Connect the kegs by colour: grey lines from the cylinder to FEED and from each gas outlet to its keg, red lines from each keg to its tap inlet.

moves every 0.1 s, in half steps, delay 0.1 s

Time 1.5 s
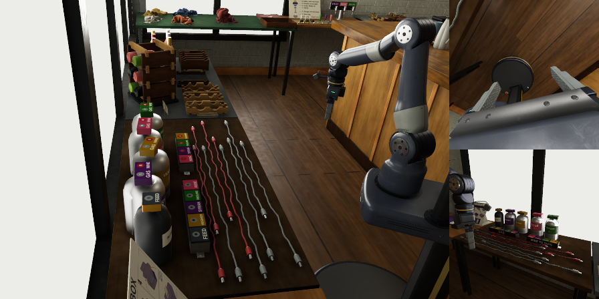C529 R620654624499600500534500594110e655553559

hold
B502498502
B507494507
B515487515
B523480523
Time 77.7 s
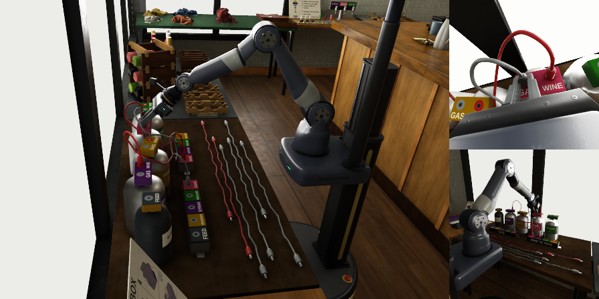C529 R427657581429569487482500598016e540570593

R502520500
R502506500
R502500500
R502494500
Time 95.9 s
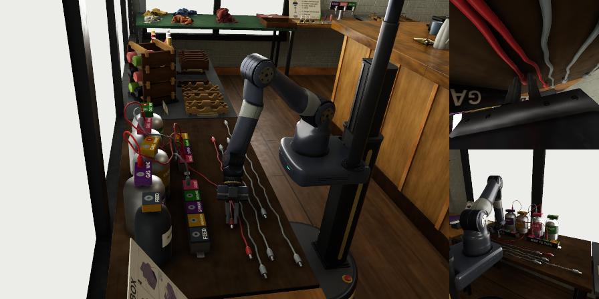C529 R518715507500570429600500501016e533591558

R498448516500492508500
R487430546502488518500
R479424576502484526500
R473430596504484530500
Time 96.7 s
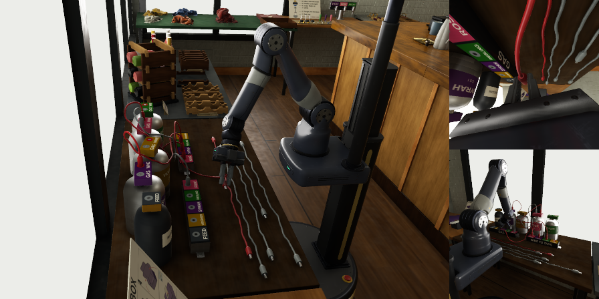C529 R509690536488573432593532518016e544569581

R469444606514488534500
R467444606516488536500
R467444606520488536500
R465444606522488536500
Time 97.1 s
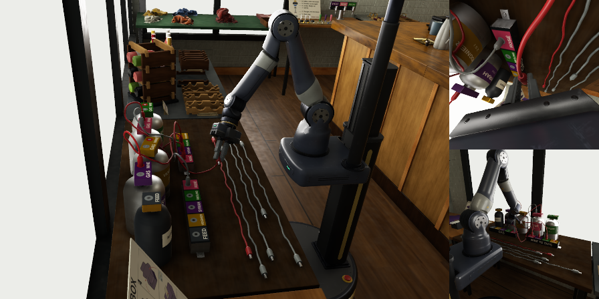C529 R502678559474575439580552530016e555560595

R465444606524488536500
R465444606528486534500
R465442606532486534500
R465442608534484532500
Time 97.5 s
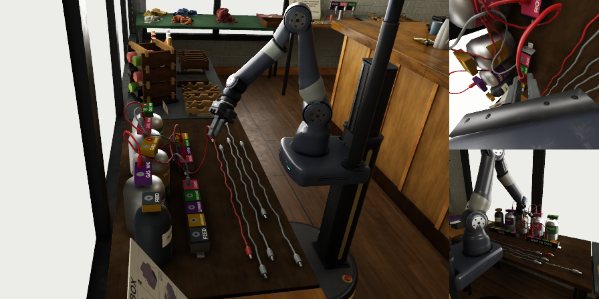C529 R494666583460577450560563549016e568554602

R463444608536484530500
R455446605540482529500
R445448599540480527500
R423458587538478523500
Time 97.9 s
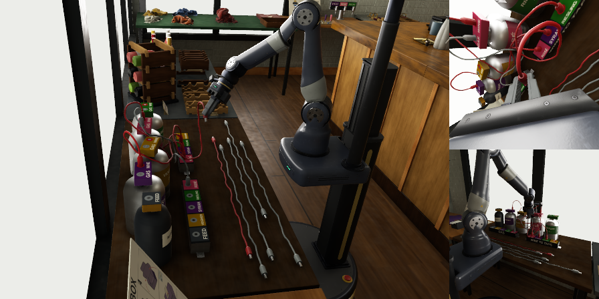C529 R486653606448578465538558573016e577552605

R405472571536476520500
R395478561534476518500
R391478561534476518500
R391478561536476518500
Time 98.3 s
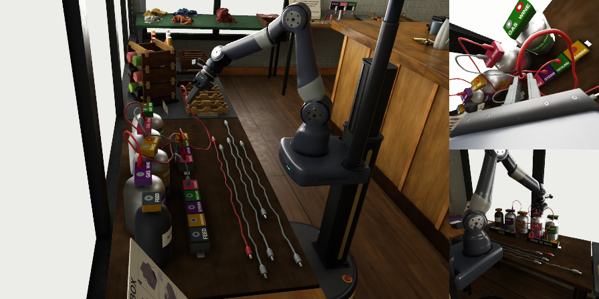C529 R465647622442578476515540591016e568555609

R391478559536476518500
R389480551534478516500
R389484541532478516500
R396492519526480516500
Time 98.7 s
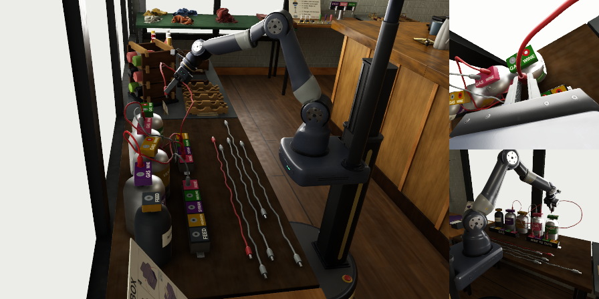C529 R441643634436576485495515599016e553563615

R404498499520484514500
R426502487512490510500
R450500487506492506500
R476498492502496504500
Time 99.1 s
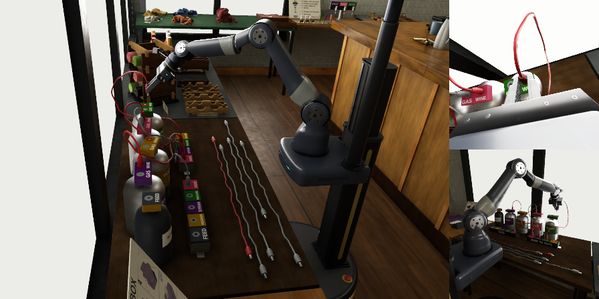C529 R423643634432572488483501599016e541573616

hold
hold
hold
hold
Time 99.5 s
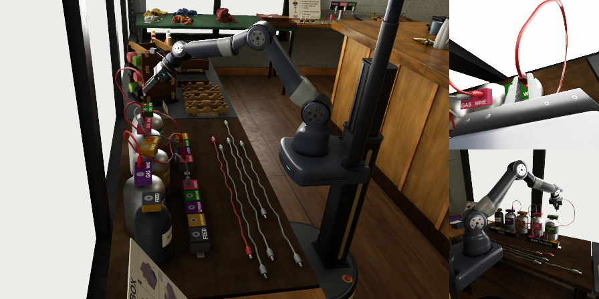C529 R421643634431571487482500598016e538575616

hold
hold
R504500498
hold
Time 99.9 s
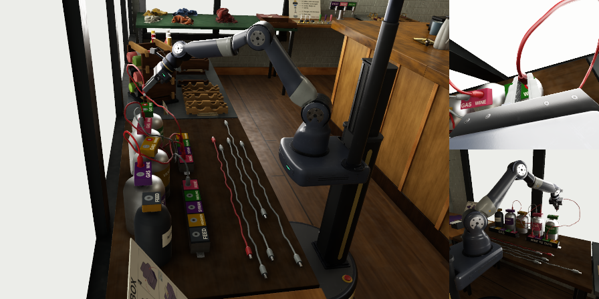C529 R421643634431571487482501598016e538575616

hold
hold
R500512500
R500526500
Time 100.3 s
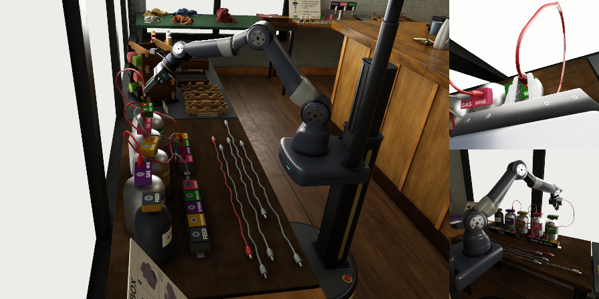C529 R421643634431571487482500598016e539575616

R500534500
R500530500
R500524500
R502516500
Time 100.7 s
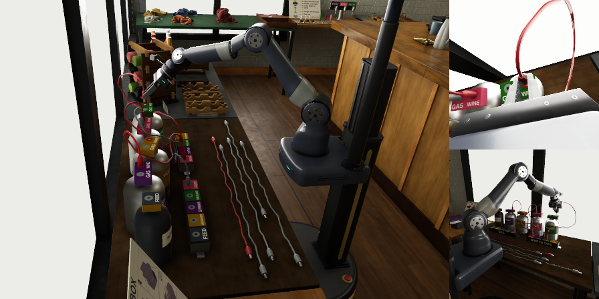C529 R420651634431571487482501598016e536577617

R502514500
R502514500
R502508500
hold
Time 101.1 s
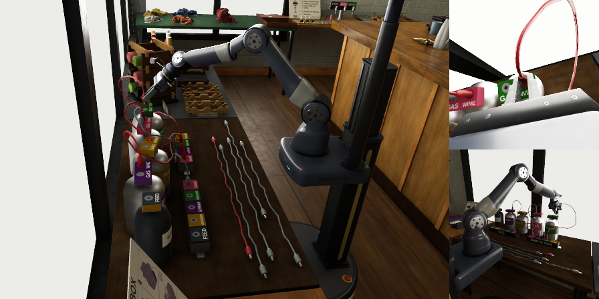C529 R420654634431571487482501598016e536578617

hold
R502502500
R502512500
R502524500
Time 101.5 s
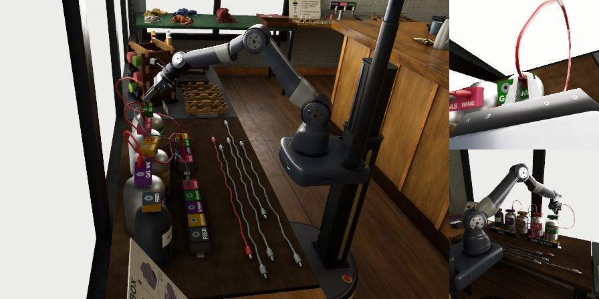C529 R420654633431571487482500598016e535578617

R502530502
R502532502
R500538500
R500534500
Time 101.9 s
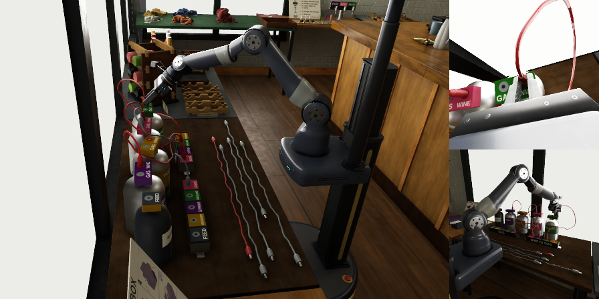C529 R420657633429570487482500598016e535579618

R500536500
R500532500
R500520500500500494500
R500506502
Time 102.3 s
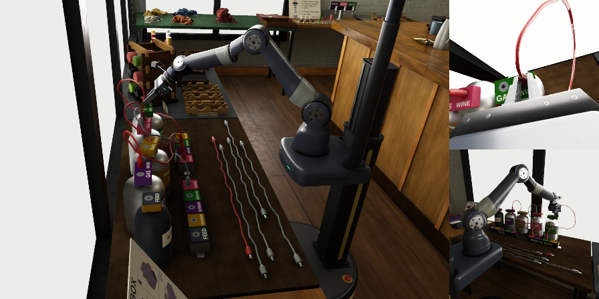C529 R420657633429569487482500598016e535579618

R500498502
R500494502
hold
hold
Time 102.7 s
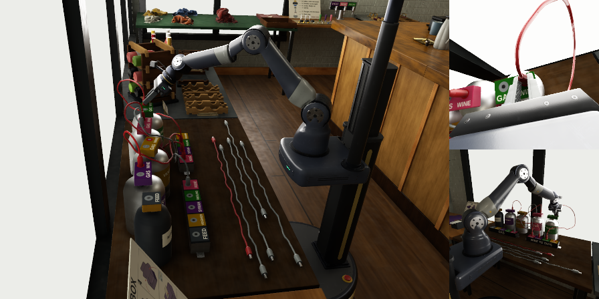C529 R420657633431571487482501598016e535579618

R502498500
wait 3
R502498500500500500512
hold
hold
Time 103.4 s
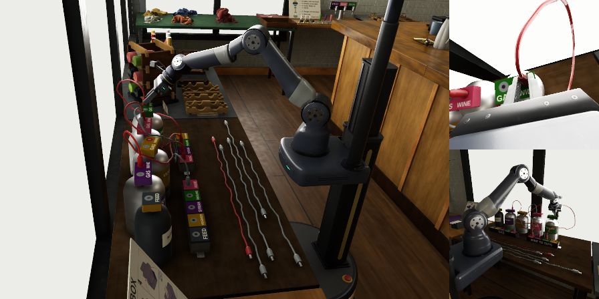C529 R420657633431571487482500598023e535579617

hold
R510490502
R526472506
R552458511502498500500
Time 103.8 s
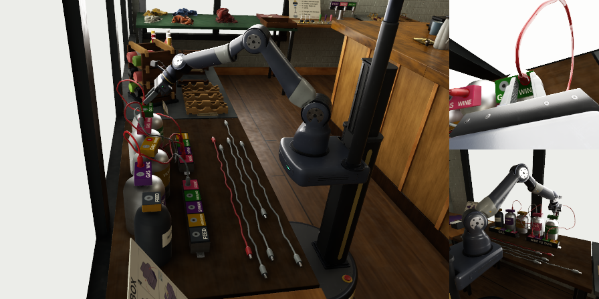C529 R422655634431571487482500598028e535578617

R586458515508494496500
R610468517514488490500
R620484520518484486500
R626496522520482484500
